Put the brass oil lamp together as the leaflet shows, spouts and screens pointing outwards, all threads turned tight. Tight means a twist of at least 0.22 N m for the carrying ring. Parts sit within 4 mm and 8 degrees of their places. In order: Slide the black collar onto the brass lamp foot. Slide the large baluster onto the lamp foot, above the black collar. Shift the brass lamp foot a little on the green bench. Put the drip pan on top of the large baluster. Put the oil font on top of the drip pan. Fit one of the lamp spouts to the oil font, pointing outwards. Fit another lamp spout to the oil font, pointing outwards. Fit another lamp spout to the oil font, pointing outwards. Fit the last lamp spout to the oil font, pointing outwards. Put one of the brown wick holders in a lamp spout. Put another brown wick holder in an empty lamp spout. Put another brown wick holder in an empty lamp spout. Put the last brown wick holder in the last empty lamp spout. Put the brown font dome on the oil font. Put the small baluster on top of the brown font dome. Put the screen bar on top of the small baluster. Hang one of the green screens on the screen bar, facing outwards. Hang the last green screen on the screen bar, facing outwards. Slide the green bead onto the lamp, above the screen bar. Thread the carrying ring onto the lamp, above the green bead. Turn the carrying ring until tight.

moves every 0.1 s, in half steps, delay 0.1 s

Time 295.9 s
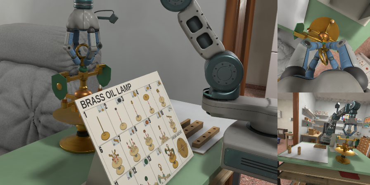C515 R457549532500600500416500446021t500480657i520500657m500520657r480500657e527496522

R500498500500612500500
R500498500500612500500
R500500500500612500500
R500500500500610500500
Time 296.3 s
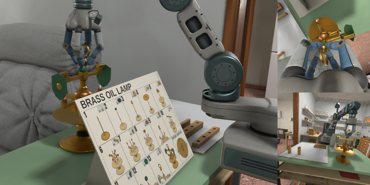C515 R457549532500600500403500526021t500480657i520500657m500520657r480500657e527495519

R500500500500610498500
R500498500500612498500
R500498500502612500500
R500500502502612500500
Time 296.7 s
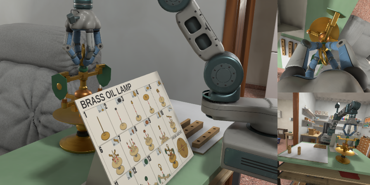C515 R457549532501600499454501589021t500480657i520500657m500520657r480500657e526496517

R500500502500612500500
R500500502500612500500
R500500502500610500500
R500500500500610500500
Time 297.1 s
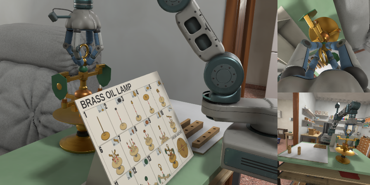C515 R457549532500600499535501594021t500480657i520500657m500520657r480500657e525496515

R500500500500610500500
R502500500500598500500e502500492
R502500502500580500500
R502500500500546500500
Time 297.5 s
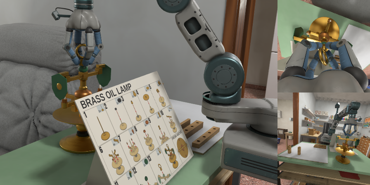C515 R457549532500600499590501543021t500480657i520500657m500520657r480500657e525496513

hold
R502498500500502498500
Re500500500
Rt500513494i483500491m499481490r518500491
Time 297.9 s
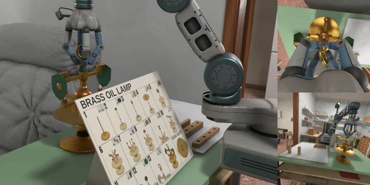C515 R457549532500600499595500531021t500480657i520500657m500520657r480500657e525496514

Rt500514493i481500489m499479488r521500489
R502500502m499479488
Rt500511495i485500493m499484492r516500493
Rt500504499i495500498m500494498r505500498
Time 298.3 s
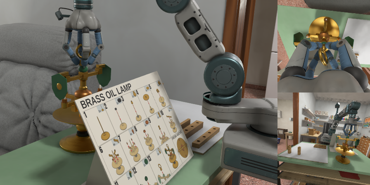C515 R457549532500600499595500531021t500480657i520500656m500520657r480500657e525496513

Rt500499500i501500500m500501500r499500500
Rt500497500i503500500m500503500r497500500
Rt500495500i505500500m500505500r495500500
R500500500t500494499i506500500m500505499r495500499
Ri503500501m500504500r496500500
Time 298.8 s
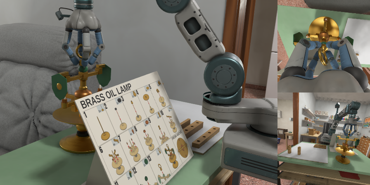C515 R457549532500600499595500531030t500475658i524500657m500524657r476500658e525496513

Rt500498500m500502500r498500500
R500500500500494500500
R500500500500466500500t500501500
R500500500500436502500t500501500
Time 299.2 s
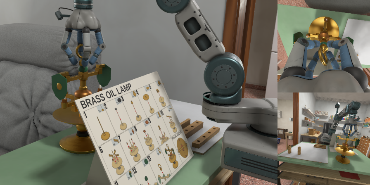C515 R457549532500600499594500535035t500472657i527500658m500527657r473500657e525496513

R500500500500410502500
R500498498500394500500
R502500500500388500500
R502500502500388500500
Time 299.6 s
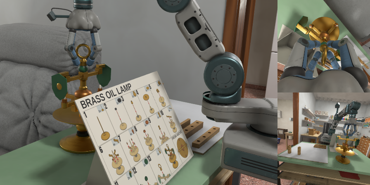C515 R457549532500600500549500587034t500473657i527500658m500527657r473500657e525496514

R500498502500388500500
R498498500500388500500e500502508
R500500502500388500500
R500500498500388500500
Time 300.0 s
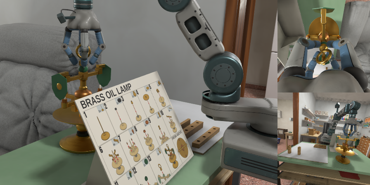C515 R457549532501600500467500595034t500473657i527500658m500527657r473500657e526496517

R502500500500388500500
R500500500498388500500
R500502500498388500500
R500502500500388500500
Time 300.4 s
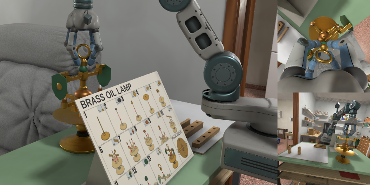C515 R457549532500600501408500538034t500473657i527500658m500527657r473500657e526496520

R502500502500388500500
R502500500500388500500
R500500498500388500500
R500500500500388500500
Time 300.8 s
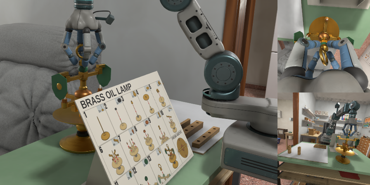C515 R457549532499600501410500456034t500473657i527500658m500527657r473500657e527496522

R500500500498388498500
R500500500498388498500
R500498498500388500500
R500496500500386500500e503504515
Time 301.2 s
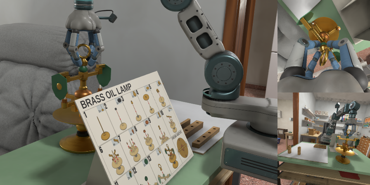C515 R457549532499600501483501402034t500473657i527500658m500527657r473500657e528495522

R500498502500386500500
R500500500500388500500
R498500500500388500500e500508510
R500500500498390500500
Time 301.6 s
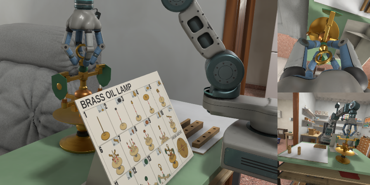C515 R457549532499600500562501422034t500473657i527500658m500527657r473500657e528497525

R502500502498402500500
R500498500500420500500e500512516
R500500498500452500500
R502500502500482500500
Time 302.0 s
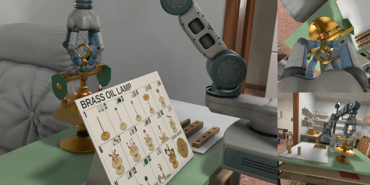C515 R457549532500600500594500467034t500473657i527500658m500527657r473500657e527498527

hold
hold
Rt500505500i494500500m500496500r505500500
hold
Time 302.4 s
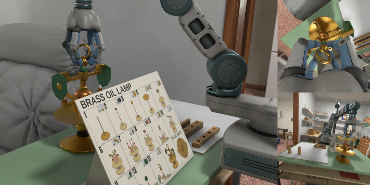C515 R457549532500600500595500470033t500474657i525500658m500526657r474500657e527499528

R500500500t500505500i494500499m500496500r505500500
Rt500505500i494500499m500496500r505500500
Rt500499500i499500500m500496500r505500500
Rt500499500m500496501r500500499
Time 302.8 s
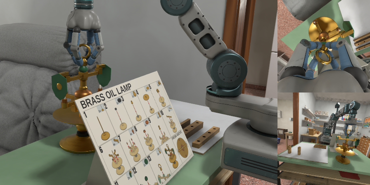C515 R457549532500600500595500470024t500478658i521500658m500522658r478500658e527499528

Rt500506497i491500496m500494497r508500496
Rt500511495i485500492m500487493r514500492
R500500500500506500500t500512495i483500492m500486492r516500493
R500500500500534500500
R500500500500564500500m500486493
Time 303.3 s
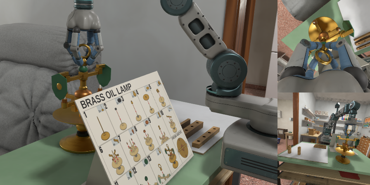C515 R457549532500600500594500465021t500480657i520500657m500520657r479500657e527499528

R500500500500588500500t500511495i483500492m500485492r517500492
R500500500500604500500t500512494i481500490m500483491r519500490
R500500500500610500500t500514494i479500489m500481490r521500489
R500500500500612500500e502492490
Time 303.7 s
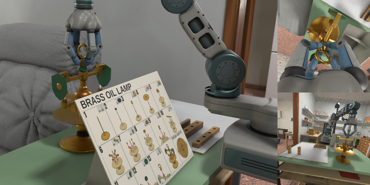C515 R457549532500600500550500414021t500480657i520500657m500520657r480500657e528497526

R500500500500612500500m500481489
R500500500500612500500e500496492
R500500500500612500500
R500500502500612500500e497500495
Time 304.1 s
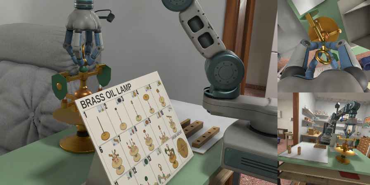C515 R457549532499600500470500405021t500480657i520500657m500520657r480500657e528496523

R500500500500612498500
R500500502500612498500
R500500500500612500500i478501488r521501489e497500493
R500500500500612500500
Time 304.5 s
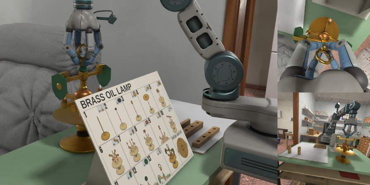C515 R457549532500600500409500459021t500480657i520500657m500520657r480500657e527496521

R500500502500610500500t500514493i479501488m500481490r521501489
R500500500500612500500i478501488r521501489
R500500500500612500500i478501488r521501489
R500500502500612498500i479501488r521501489
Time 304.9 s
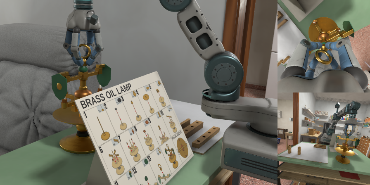C515 R457549532500600499408500540021t500480657i520500657m500520657r480500657e527496519

R500500502500610498500i479502488r521502489
R502500500502610500500i479502488r521502489
R502500500502612500500i479502489r521502489
R502500500500612500500i479502489r521502489
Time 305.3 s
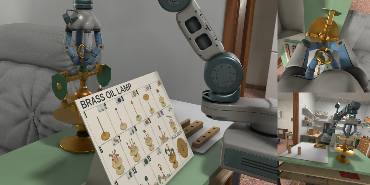C515 R457549532500600499467501595021t500480657i520500657m500520657r480500657e526496517

R500500500500612500500i479502489r521502489
R502500500500612500500i478502488r521502489
R502500500500610498500i478502488r521502489
R502500500500608498500i478502488r521502489e500500492
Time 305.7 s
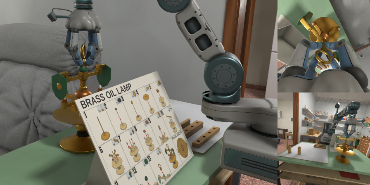C515 R457549532500600499549501587021t500480657i520500657m500520657r480500657e525496515

R502500500500598500500i479502488r521502489
R502500500502580500500i479502489r521502489
R502500500502546500500i478502488r521502489
R502500500500516500500i478503488r521503489
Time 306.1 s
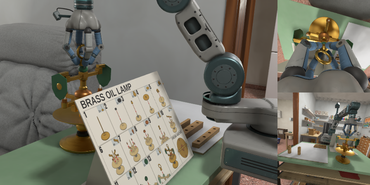C515 R457549532500600499592501540021t500480657i520500657m500520657r480500657e525496513

Ri479503489r521503489
Ri478503489r521503489
Rt500511495i484502492m500486493r516502492
Rt500504499i494501498m500495498r506501498
Rt500499500i501500500m500501500r499500500
Rt500497500i503500500m500503500r497500500
